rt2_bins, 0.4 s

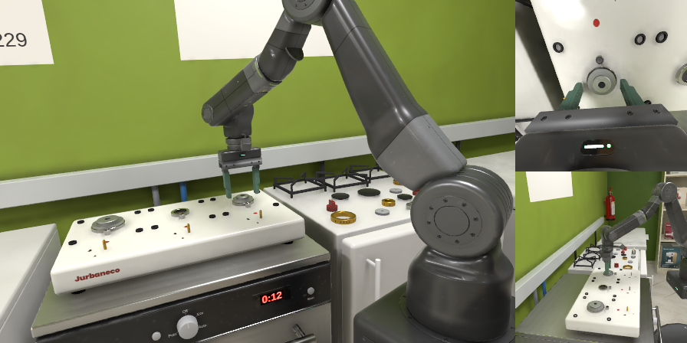R 608 52 953, 0 0 -100, 26 97 0, 70. Base. Camera -159 528 1215, 80 -56 -23, -58 -81 -7

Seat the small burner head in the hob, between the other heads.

0 93 67 154 128 128 128 120 128 128 128
